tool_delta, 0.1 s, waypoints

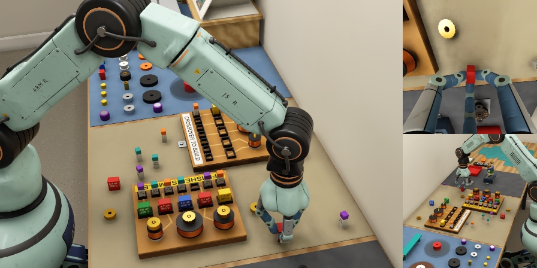R 125 777 641, -1 100 1, 90 1 -43, 12, tips 0 -13 146, 14 9 146, -11 6 146. Base. Camera 809, -3 63 78, 100 5 0

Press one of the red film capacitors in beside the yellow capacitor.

R503497488500500500488t500513494i483487490m515491491 B501500500
